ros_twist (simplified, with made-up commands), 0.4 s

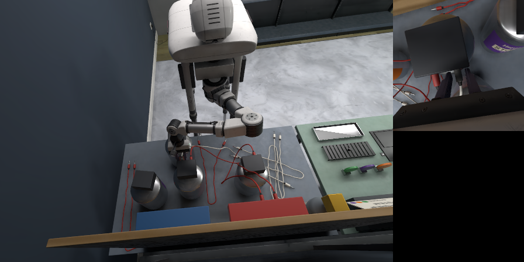R 577 -230 963, 36 0 -93, 0 -100 0, 31. Base. Camera 1007 -96 1910, -54 -3 -84, 8 99 -9

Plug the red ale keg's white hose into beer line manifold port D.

twist: {linear: {x: -0.028, y: 0.005, z: 0.048}, angular: {x: 0.00, y: 0.00, z: 0.00}}
gripper: {position: 0.031}
cmd_vel: {linear: {x: 0.000, y: 0.000}, angular: {z: 0.000}}
